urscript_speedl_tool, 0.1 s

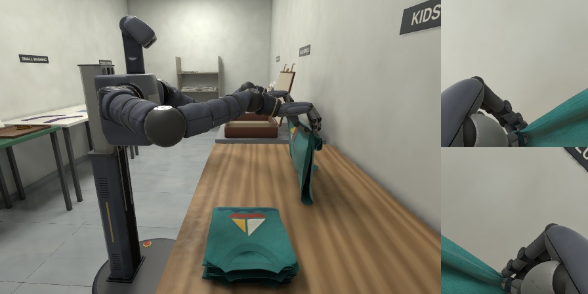R 291 191 779, 58 82 -5, 81 -58 -7, 0, tips 16 39 125, 21 52 126, 2 50 125, -12 47 122, -28 49 109. L 325 190 1194, 58 81 -5, -81 58 7, 0, tips 15 -37 125, 22 -51 126, 5 -53 126, -12 -47 122, -28 -49 109. Base. Camera 443, 0 29 96, 100 2 0

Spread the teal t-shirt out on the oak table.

speedl(in_tool([-0.006, -0.123, 0.021, 0.05, -0.02, -0.01]), a=5) # right
rq_move(255) # right
set_thumb([0.000, 0.000, 0.000]) # right
set_index([0.000, 0.000, 0.000]) # right
set_middle([0.000, 0.000, 0.000]) # right
set_ring([0.000, 0.000, 0.000]) # right
set_little([0.000, 0.000, 0.000]) # right
speedl(in_tool([0.005, 0.124, 0.023, -0.06, -0.01, -0.02]), a=5) # left
rq_move(255) # left
set_thumb([0.000, 0.000, 0.000]) # left
set_index([0.000, 0.000, 0.000]) # left
set_middle([0.000, 0.000, 0.000]) # left
set_ring([0.000, 0.000, 0.000]) # left
set_little([0.000, 0.000, 0.000]) # left
set_base([0.000, 0.000, 0.00])
